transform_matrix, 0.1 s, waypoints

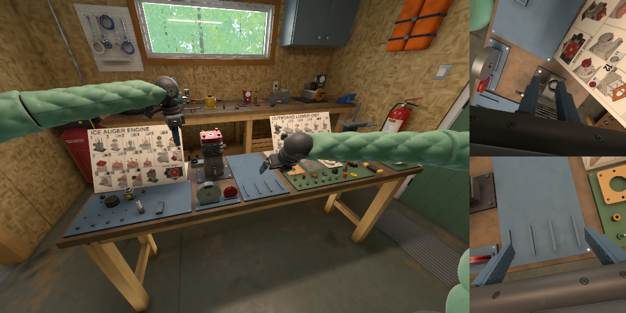R 647 -337 126, 57 0 -82, -1 -100 0, 106. L 810 54 232, 0 0 -100, 97 24 0, 24. Base. Camera 149 -27 517, 83 -22 -50, -26 -97 0
right matrix: 0.819 -0.007 0.574 0.647 -0.005 -1.000 -0.005 -0.337 0.574 0.001 -0.819 0.126; gripper: 0.106
left matrix: -0.242 0.970 -0.004 0.810 0.970 0.242 0.003 0.054 0.004 -0.003 -1.000 0.232; gripper: 0.024
base: 0.000 0.000 0.000

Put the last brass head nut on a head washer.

right matrix: 0.828 -0.007 0.561 0.648 -0.008 -1.000 0.000 -0.337 0.561 -0.004 -0.828 0.126; gripper: 0.105
left matrix: -0.522 0.853 -0.003 0.805 0.853 0.522 0.002 0.109 0.004 -0.001 -1.000 0.195
